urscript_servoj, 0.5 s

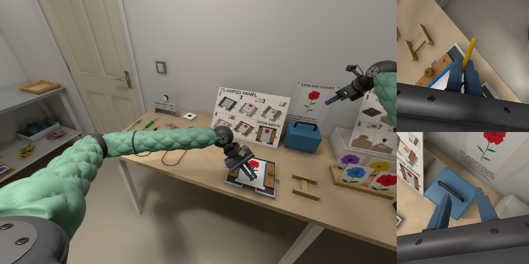R joints 69 25 -38 65 61 -80 149, 1097 -229 308, 47 38 -80, 77 -62 16, 40. L joints 58 47 -71 117 93 -56 93, 649 31 113, -6 -70 -71, -58 60 -55, 6. Torso joints 704. Base. Head 25 35. Camera 145 38 660, 74 35 -58, 42 -91 0
servoj([1.2100, 0.4341, -0.6699, 1.1266, 1.0712, -1.3933, 2.5979]) # right
rq_move(162) # right
servoj([1.0178, 0.8255, -1.2384, 2.0460, 1.6203, -0.9808, 1.6230]) # left
rq_move(240) # left
set_torso([0.704])
set_base([0.000, 0.000, 0.0000])
set_head([0.4373, 0.6121])

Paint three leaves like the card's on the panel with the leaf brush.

servoj([1.2101, 0.4344, -0.6698, 1.1275, 1.0712, -1.3936, 2.5984]) # right
servoj([1.0154, 0.8411, -1.2308, 2.0384, 1.6365, -0.9885, 1.6063]) # left
rq_move(255) # left
set_base([0.000, 0.000, 0.0002])
